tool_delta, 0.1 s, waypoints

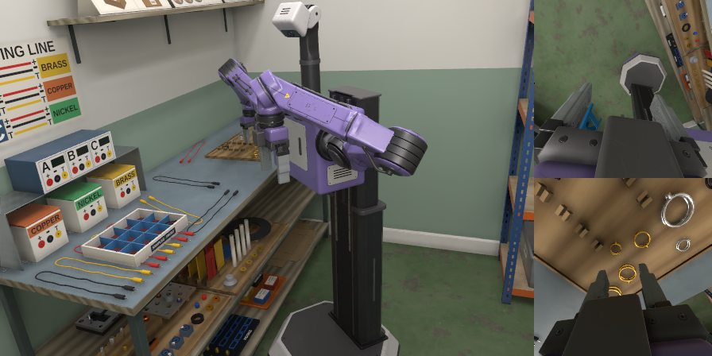R -125 646 2135, 0 100 0, 81 0 59, 49. L -14 412 1067, 0 100 0, -40 0 91, 94. Base. Camera 714, -3 37 93, 100 8 0

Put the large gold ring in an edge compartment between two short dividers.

R501502505500501501500 L500499500 B500500500
